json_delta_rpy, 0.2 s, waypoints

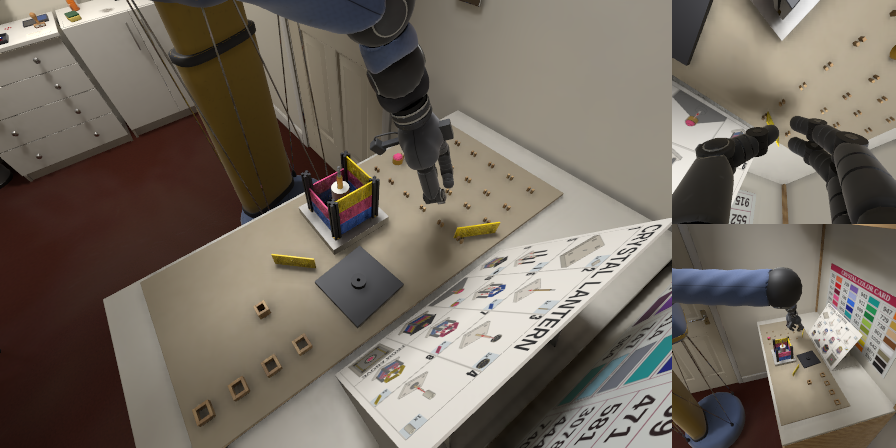R 826 -228 1008, 32 23 -92, -44 90 7, 12, tips 0 -18 176, 15 17 178, -15 17 178. Base. Camera 952 -676 1472, -41 45 -79, 80 60 -7

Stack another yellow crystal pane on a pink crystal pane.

{"arm": {"position": {"x": 47.7, "y": 10.0, "z": -19.8}, "rotation": {"roll": 1.3, "pitch": -1.5, "yaw": 12.3}, "thumb": {"thumb_x": 0.0, "thumb_y": 0.5, "thumb_z": -0.5}, "index": {"index_x": 0.0, "index_y": -0.3, "index_z": 0.0}, "middle": {"middle_x": 0.0, "middle_y": -0.2, "middle_z": 0.0}}}
